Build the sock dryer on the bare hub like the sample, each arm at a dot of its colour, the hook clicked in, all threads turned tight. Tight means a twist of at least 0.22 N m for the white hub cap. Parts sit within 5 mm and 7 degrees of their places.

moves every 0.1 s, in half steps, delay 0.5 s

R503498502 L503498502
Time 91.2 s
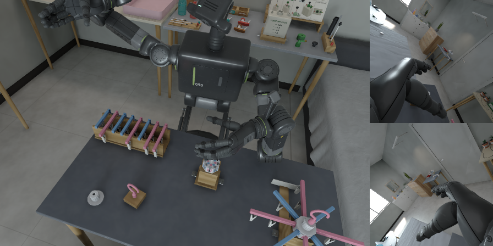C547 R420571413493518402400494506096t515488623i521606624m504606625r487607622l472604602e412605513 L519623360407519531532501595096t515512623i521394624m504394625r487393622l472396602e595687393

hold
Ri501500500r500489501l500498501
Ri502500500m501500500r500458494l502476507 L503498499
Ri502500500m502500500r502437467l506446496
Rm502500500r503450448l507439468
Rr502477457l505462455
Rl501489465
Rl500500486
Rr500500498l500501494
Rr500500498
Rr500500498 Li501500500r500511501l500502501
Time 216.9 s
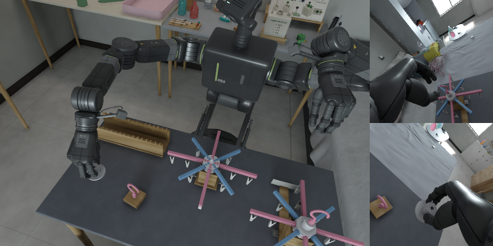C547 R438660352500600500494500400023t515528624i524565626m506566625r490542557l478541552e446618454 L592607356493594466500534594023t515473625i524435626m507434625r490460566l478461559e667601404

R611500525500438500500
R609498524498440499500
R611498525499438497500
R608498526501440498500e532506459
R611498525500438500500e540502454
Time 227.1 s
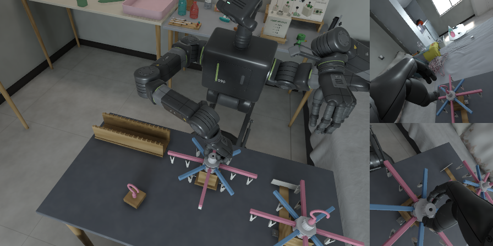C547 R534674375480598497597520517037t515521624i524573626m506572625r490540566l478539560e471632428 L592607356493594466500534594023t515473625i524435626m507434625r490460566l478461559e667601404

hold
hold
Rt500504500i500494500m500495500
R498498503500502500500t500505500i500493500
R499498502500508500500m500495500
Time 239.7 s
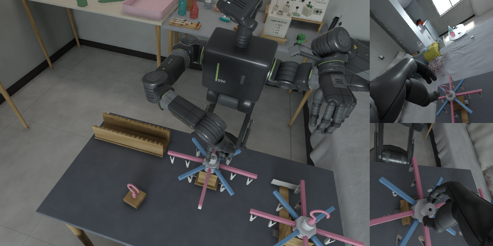C547 R534674375483598489580520557036t514522624i523572625m506573625r490541565l479539559e480634424 L592607356493594466500534594023t515473625i524435626m507434625r490460566l478461559e667601405

hold
R499498502500502500500t501503500i500497500m500496500
R499498502500504500500t501504500i500496500m500495500
R499498502500508500500m500495500
R499498502498518499500t500503500i500496500m500496500e488494504
R501498503498542499500t500501500i500501500m500499500
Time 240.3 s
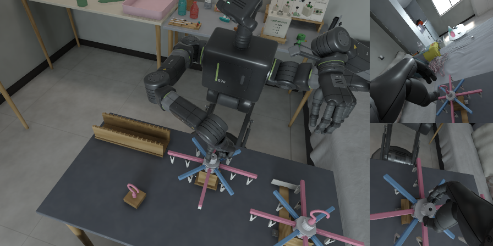C547 R534674375484598488577520561036t514522624i523572625m506573625r490540566l479539559e481634424 L592607356493594466500534594023t515473625i524435626m507434625r490460566l478461559e667601404

R500498500499568502500t501511498i500496499m500495498r500500498l500500499
R500498500500592500500t502519495i499492498m500492497r500500497l501500497
R499498497498608499500e445488530
R499498497498620499500t503517495i499491498m499493497r500500497l501501497
R499496497498620499500t504520493i498490497m499492496r500500497
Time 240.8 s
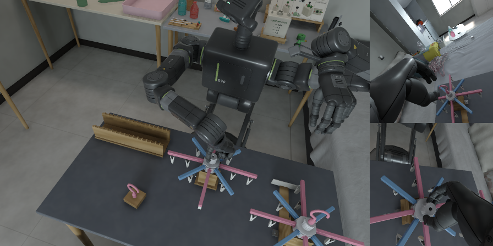C547 R534674375483598489582520554027t515525624i524567625m506567625r490540566l479539559e480634424 L592607356493594467500534594023t515473625i524435626m507434625r490460566l478461559e667601404

R498496499498620499500l500500498
R498496499498616499500t504523492i498487496m500489496r500501497l500500498e481454519
R498498499500618500500t504524492i498486496l500500498
R498498499500616500500t504525492r500501497l500501498
R496498500498618499500t504524492m500490497l500501498
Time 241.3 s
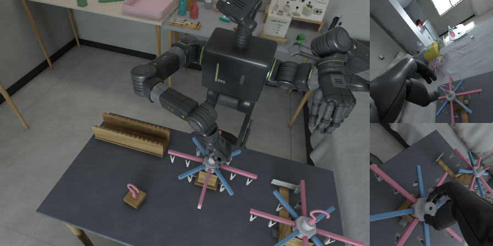C547 R534675375480598506594521474022t514528623i524566625m506564624r490540562l479540556e468632430 L592607356493594466500534594023t515473625i524435626m507434625r490460566l478461559e667601404

R496498500498620499500t504522493i499489497m500492497r500501498e535456488
R495498501500620500500t505519495i499491498m500493498l500501499
R496498502500622500500t505516496i499492498m500494498r500501499l500501499
R495500504500622500500t504513496i498493498m500495498r500501499e562482472
R495500504499622502500t504511497i499494498m500496498
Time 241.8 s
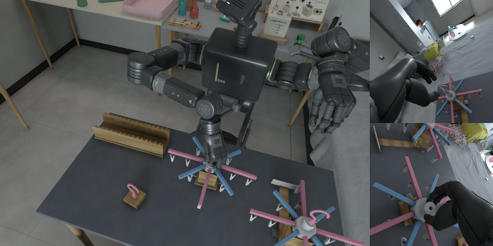C547 R533675374493598519531521407022t513528624i523566625m506563624r490541558l478541553e464622434 L592607356493594466500534594023t515473625i524435626m507434625r490460566l478461559e667601404

R497500505501622503500t504510498m500497499
R496500507502622501500t504515496i499493498m500495498e566502472
R496500507502614501500t505522493i498490497m500492497e558506477
R496498507502598501500t505523493e549508481
R499498506502576501500t506523493i498489497m500491497
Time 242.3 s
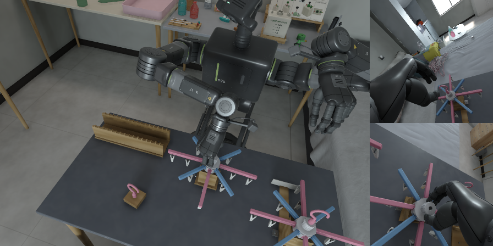C547 R533675374513598515438520424023t514527624i524566625m506564625r490542556l478542551e475614430 L592607356493594466500534594023t515473625i524435626m507434625r490460566l478461559e667601404

R497500505502554501500
R498498503500530500500t506522493
Rt505520494i499490497m500493497
R499498502501504498500t505518495i499491498m500493498
Rt505517496i499492498m500494498
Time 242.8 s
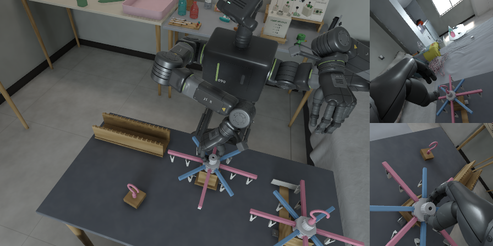C547 R533675375519598499402519504022t513527624i523565625m506564624r490543556l478542551e488614424 L592607356493594466500534594023t515473625i524435626m507434625r490460566l478461559e667601404

Rt505516496
R499498502500500500500t505515496m500495498
hold
hold
hold
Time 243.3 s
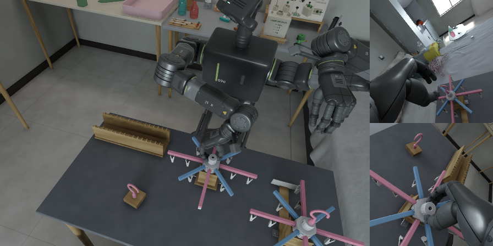C547 R533675375519598495404519522023t514527624i524566625m506564625r490543556l478542551e491615423 L592607356493594466500534594023t515473625i524435626m507434625r490460566l478461559e667601404

R499498502503496499500t504511498i499494499m500496499
R499500502503490499500t501503500i500498500m500499500
R497500501503468499500t500499500i500501500m500501500
R498500499503442499500t500499500m500501500
R499498497502412501500t500498500i500502500m500502500
R501498498500390500500t500498500i500503500m500502500e455484520
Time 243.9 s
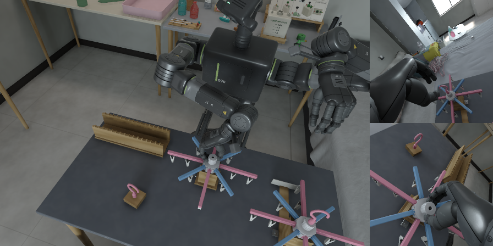C547 R533675375519598495404519522023t514527624i524566625m506564625r490543556l478542551e491615423 L592607356493594466500534594023t515473625i524435626m507434625r490460566l478461559e667601404

R503496499500378500500t500496500i500505500m500506500r500499502l500499501
R502496501501376498500t500496500m500506500r500499504l501498503
R502496501501376498500t501498500m500504500l501498506e437508527
R503498499500376500500r500499506l500500504
R504498500500376500500l500500502
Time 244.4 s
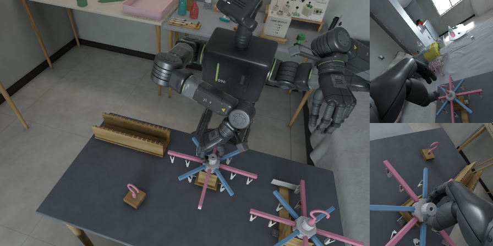C547 R533675374519598503403519487028t514525624i524567626m506567625r490543556l478542551e487614424 L592607356493594467500534594023t515473625i524435626m507434625r490460566l478461559e667601404

R505500503500378500500r500499505l500500502
R502498504500380500500r500500502e460538516
R502498504500382500500r500500502
R502498504501382498500l500500501
R504498505501382498500
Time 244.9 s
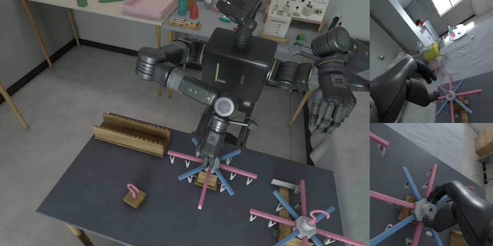C547 R533675374507598519462520410037t515521624i524572626m506573625r490541561l478540556e472614431 L592606356493594466500534594023t515473625i524435626m507434625r490460566l478461559e667601404

R501498505500380500500e514542485
R500498507498378499500l501499501
R500498507500378500500
R499500509501376498500e553522467
R500498507500384500500e560510466
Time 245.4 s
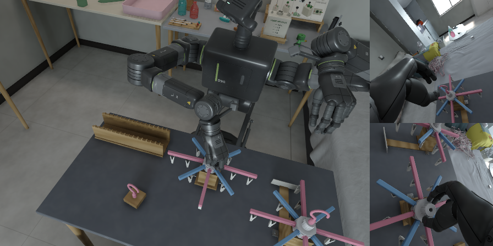C547 R534675374488598517557521420037t515521624i524572626m506573625r490540566l478540558e464624434 L592607356493594466500534594023t515473625i524435626m507434625r490460566l478461559e667601404

R499498506500400500500
R499498506500424500500
R497498505500446500500
R496496502500472500500
R499498502500488500500
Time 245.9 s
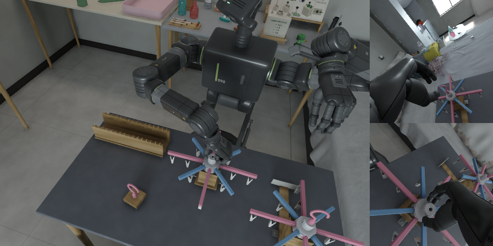C547 R534675375479598499598521506037t515521624i524572626m506573625r490540566l479539559e471633428 L592607356493594466500534594023t515473625i524435626m507434625r490460566l478461559e667601404

R499498502
hold
hold
R498498503500502500500t500505500i500495500m500495500
R498498503500504500500i500494500
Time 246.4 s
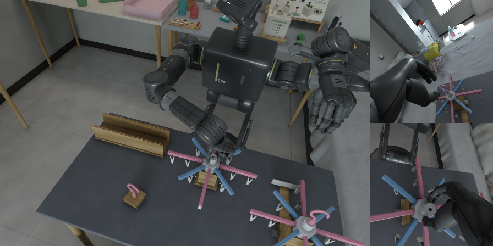C547 R534675375484598488577520560037t515521624i524572626m506573625r490540566l479539559e480634424 L592607356493594466500534594023t515473625i524435626m507434625r490460566l478461559e667601404

R499498502500510500500t500505500i500494500m500495500
R499498502500518500500t500501500i500499500m500499500e491494504
R500498500498542499500t501508498i499496499m500497499r500500499
R500498500497568501500t501516495i499492497m500494497r500500497l500500498
R500498500499592502500t501512497i499494498m500496498
R501498498500608500500t502511497i499493498m500496498r500500497l501500497e446486531
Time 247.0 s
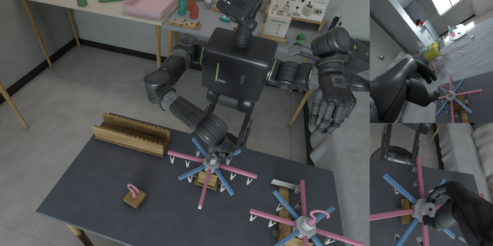C547 R534675375484598488577520561030t515524624i524569626m506569625r490540566l479539559e481634424 L592607356493594466500534594023t515473625i524435626m507434625r490460566l478461559e667601404

R499496497498618499500t503513497i499492498m500495499r500500497
R499496497498622499500t504516495i498491497m500494498l501501498
R499496497498620499500r500500497l500500498
R498496499498618499500t504518495i498489497m499493498l500500498e481454519
R498496499498618499500t504520495m499493498r499500497l500500498
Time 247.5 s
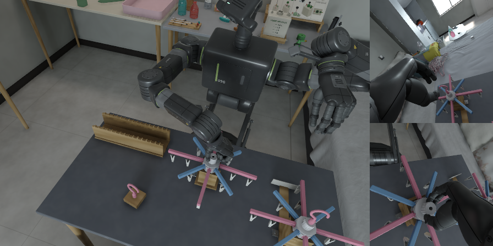C547 R534675375479598496595521523023t514528623i524566625m506565624r490540564l479539558e474634427 L592607356493594466500534594023t515473625i524435626m507434625r490460566l478461559e667601404

R498496499498616499500t504524493i498487497m499491497l500501498
R496498500498618499500t505526491i498486496m500490496r500501498l500501498e524452496
R496498500500620500500t505523492i498488496m500492497
R495498501500622500500t505519494i499490497m500494498r500501499l500501499
R496498502500622500500t505516495i499492497m500495498r499501499e560470473
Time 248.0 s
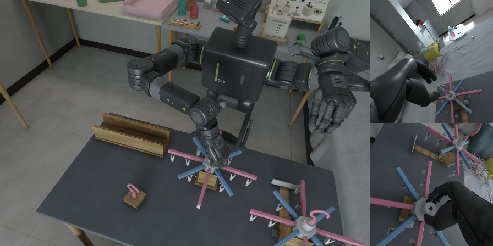C547 R534675374484598514571521433023t514527623i524566625m506564624r491540560l479539554e464626434 L592607356493594466500534594023t515473625i524435626m507434625r490460566l478461559e667601404

R495498504499622502500t505514497i499493498m501496499l500501499
R495498504501622503500t505513497r500501499
R495498504502624501500m500497499r500502499e570496470
R497498505502622501500t504512497
R497498505499614502500e553522474
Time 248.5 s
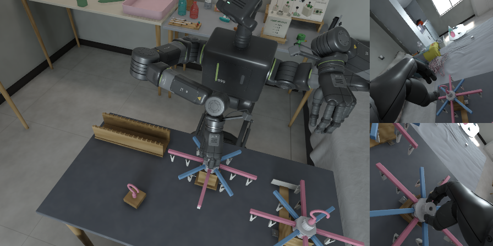C547 R533675374504598520483520404022t514528624i524565625m505564624r490541557l479541552e469615433 L592607356493594466500534594023t515473625i524435626m507434625r490460566l478461559e667601404

R499500506502600501500t505513497
R499498506502578501500t505515496i498492498m500496498
R499498506502554501500t505516496
R498498503500530500500i498491498m500495499
R498498503t505517495i499490497m500494498
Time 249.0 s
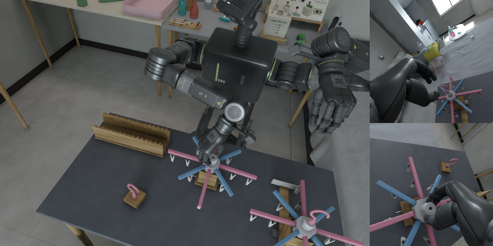C547 R533675375519598507409520464023t514527624i524565625m506564624r490543556l478542551e484612426 L592607356493594466500534594023t515473625i524435626m507434625r490460566l478461559e667601404

hold
Rt504516496m500495498
Rt504515496i498491498
hold
Rt503509498i499495498m500497499
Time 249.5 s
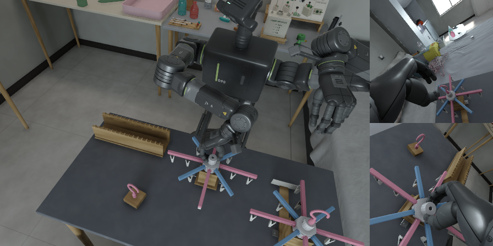C547 R533675375519598495404519521023t515528624i523566625m506565624r490543556l478542551e490616423 L592607356493594466500534594023t515473625i524435626m507434625r490460566l478461559e667601404

R499498502503496499500t500502500i500499500m500499500
R499498502502484501500t500499500i501501500m500501500
R500500500502460504500t500499500i500501500m500502500
R500502500501432510500t500498500i500502500m500502500
R503504499500402516500t500498500i500503500m500503500
R503506502495384520500t500496500i500504500m500504500
R503506502491376518500m500503500e449476526
R502504504490374513500t501498500i500502500m500502500r500498504l500499503
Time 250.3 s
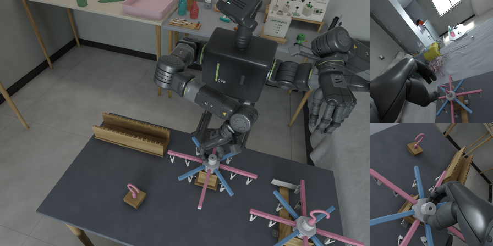C547 R533675375519598496404519518025t514526624i524567626m506565624r490543556l478542551e490617423 L592607356493594466500534594023t515473625i524435626m507434625r490460566l478461559e667601404

R502500504494374506500r500499503
R500500504499376502500i500501500m501501501r500497504l501497504e408514545
R501498503501376498500r500499505l501499505
R501498503501382498500e422530544
R501498503499396497500m500501500r500501503
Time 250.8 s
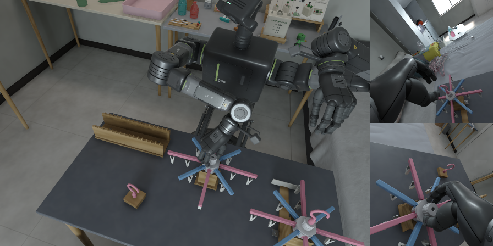C547 R533677374505600504418507443034t514522624i524571626m506570625r490543556l478542551e484613426 L592607356493594466500534594023t515473625i524435626m507434625r490460566l478461559e667601404

R499496502499412497500r500500502l500500501
R499498502501434498500
R497498501501456498500e487518506
Rr500500501l500500501
R499498502498494499500
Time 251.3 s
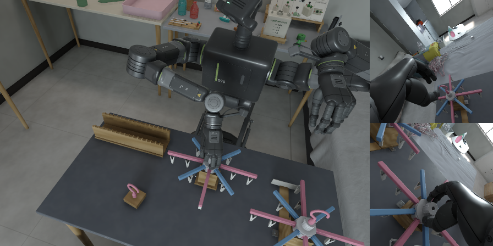C547 R534677375498600504509504400036t515521624i524572626m506571625r490541563l479539557e463616436 L592607356493594467500534594023t515473625i524435626m507434625r490460566l478461559e667601404

hold
R498498503500500500500l501500501
R498498503
Rr500499501
Rt500501500i500498500m500499500
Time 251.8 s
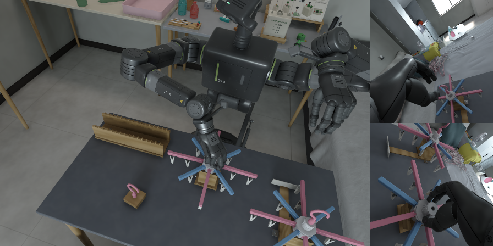C547 R534677375498600503556504417036t515521624i524572626m506572625r490541565l478539558e457621440 L592607356493594467500534594023t515473625i524435626m507434625r490460566l478461559e667601404

Rt500507500i500492500m500493500
Rt500511500i500489500m500489500
Rt500507499i499496499m500496499r500500499l500500499
Rt502519494i498494497m500495496r500500497l500500497
R500500500t504532487i498488495m499489494
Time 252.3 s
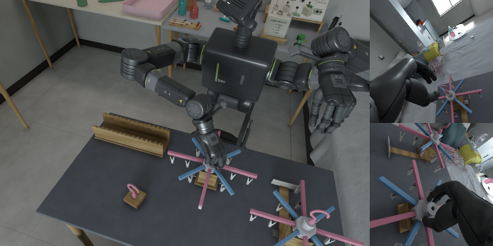C547 R534677375498600503557503418036t515521624i524572626m506572625r490540566l479539560e457621440 L592607356493594466500534594023t515473625i524435626m507434625r490460566l478461559e667601404

R500504500t504536484i498484494m499485493r500500497l501500497
R500510500500506500500t504534485i498483494r500500497l501501498
R500512500500512500500t504536484i497481493m499484493r500500497l501501498
R500514500500522500500r500500497l500500498
R498514499500532500500i498483494m500485494r500500497l500500498
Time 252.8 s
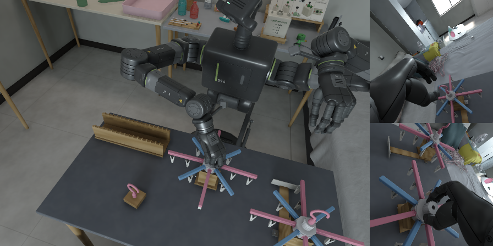C547 R534677375498600503557504418022t515528624i523565625m506565624r490540564l479539558e457621440 L592607356493594466500534594023t515473625i524435626m507434625r490460566l478461559e667601404

R498512499501538503500
R498512499501540503500t504537483r500501498l500501498
R498514499500540500500
R496514500500542500500t506538483i497486495r500501498l500501498
R496514500502542501500
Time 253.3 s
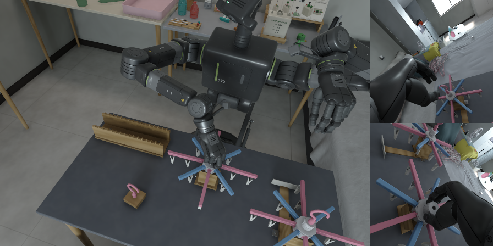C547 R534678375499600503548503412020t515528624i523563624m505563623r490540560l479540554e458621440 L592606356493594466500534594023t515473625i524435626m507434625r490460566l478461559e667601404

R496512500502540501500
R496514500500540500500t508538483r499502499
R496514500500540500500
R496514500502542501500
R496514500502542501500t509538482
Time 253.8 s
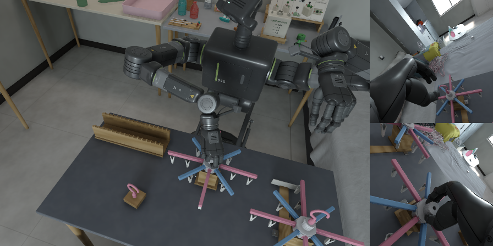C547 R534678375499600503517503401020t512528624i524561624m507564624r490541557l478541552e461618438 L592606356493594466500534594023t515473625i524435626m507434625r490460566l478461559e667601404

R495512501502542501500
R495512501502540501500
R495514501502540501500
R495514501500542500500
R495514501502542501500t512538483r500501500
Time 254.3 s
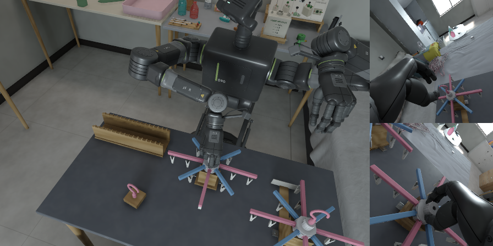C547 R534678375501600503483503401020t512528624i524561624m507564624r490542556l478541551e466617434 L592606356493594466500534594023t515473625i524435626m507434625r490460566l478461559e667601404

R495512501502542501500
R495514501502542501500
R495514501502544501500t515538482m498483493
R493514503502536501500
R493514503502526501500t518537483i497488496
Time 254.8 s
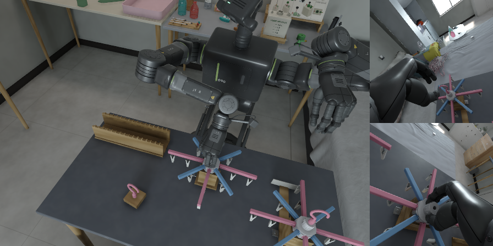C547 R534678375502600502452502412019t509529623i524561624m507565624r490542556l478541551e473616430 L592606356493594466500534594023t515473625i524435626m507434625r490460566l478461559e667601404

R493514503503520499500
R495514504503518499500
R495512504503516499500
R495514504502516501500t518537483
R495514504502516501500
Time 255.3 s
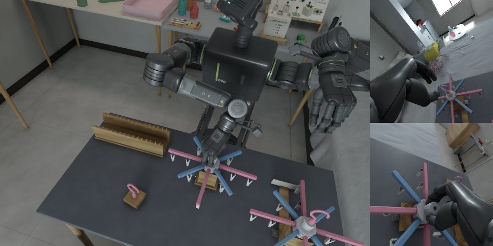C547 R534678374501600501428502431019t508529623i524560624m506565624r490543556l478541551e480617426 L592607356493594466500534594023t515473625i524435626m507434625r490460566l478461559e667601404

R494512506503516499500
R494512506503516499500t520537483
R494514506503518499500
R494514506503518499500
R499498502500496500500
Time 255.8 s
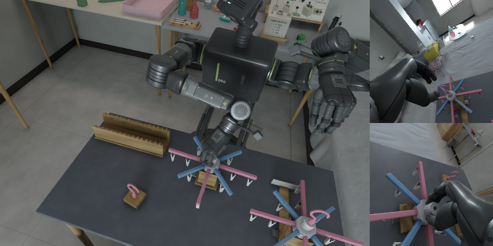C547 R534678374502600501420502440019t509529623i524560624m506565624r490543556l478541551e483618425 L592607356493594466500534594023t515473625i524435626m507434625r490460566l478461559e667601404

R499498502
hold
Rt518537482i497488495m500483493
hold
Rt510522493i498493498m500490497
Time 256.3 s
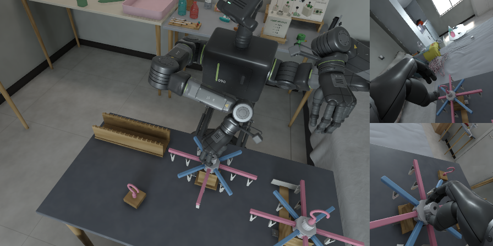C547 R534678374502600501415502448019t509529623i524559624m505565624r490543556l478541551e485618424 L592607356493594466500534594023t515473625i524435626m507434625r490460566l478461559e667601404

R497498501t498502500i500499500m500499500
R497496501t497499500i500501500m500501500
R498494503t498499500i500502500
R498494503t500499499i500503500m500502499
R498494503t500499499i500503500m500502500
